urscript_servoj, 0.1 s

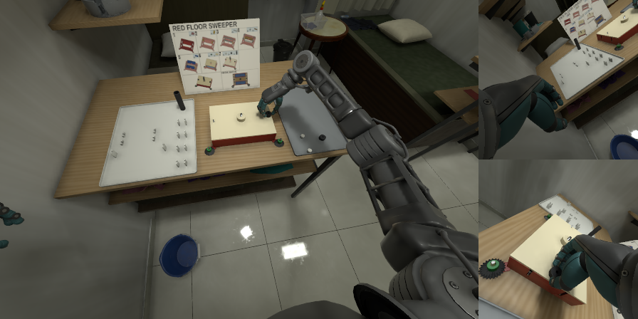R joints 64 43 -47 53 96 -87 -72, 641 -367 921, 0 2 -100, 27 96 1, 23, tips 16 27 125, 24 66 125, 6 66 125, -10 40 66. L joints 15 61 19 121 74 -97 6, 450 407 1080, 1 1 -100, -95 30 -1, 28, tips 15 -25 125, 24 -69 126, 7 -69 126, -10 -40 66. Torso joints 300. Base. Head -25 61. Camera 220 -27 1446, 44 -20 -88, -42 -91 0
servoj([1.1225, 0.7529, -0.8162, 0.9273, 1.6809, -1.5100, -1.2576]) # right
rq_move(193) # right
set_thumb([0.016, 0.027, 0.125]) # right
set_index([0.024, 0.066, 0.125]) # right
set_middle([0.006, 0.066, 0.125]) # right
set_ring([-0.010, 0.040, 0.066]) # right
servoj([0.2636, 1.0564, 0.3349, 2.1161, 1.2850, -1.6886, 0.0982]) # left
rq_move(179) # left
set_thumb([0.015, -0.025, 0.125]) # left
set_index([0.024, -0.069, 0.126]) # left
set_middle([0.007, -0.069, 0.126]) # left
set_ring([-0.010, -0.040, 0.066]) # left
set_torso([0.300])
set_base([0.000, 0.000, 0.0000])
set_head([-0.4340, 1.0711])

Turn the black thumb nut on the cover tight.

servoj([1.0452, 0.8750, -0.8373, 1.1629, 1.6310, -1.2909, -0.8740]) # right
rq_move(241) # right
set_thumb([0.017, 0.049, 0.117]) # right
set_index([0.022, 0.055, 0.122]) # right
set_middle([0.006, 0.057, 0.121]) # right
set_ring([-0.010, 0.040, 0.063]) # right
servoj([0.2632, 1.0559, 0.3359, 2.1153, 1.2855, -1.6888, 0.0973]) # left
set_thumb([0.015, -0.024, 0.125]) # left
set_base([0.000, 0.000, 0.0001])
set_head([-0.4315, 1.0711])
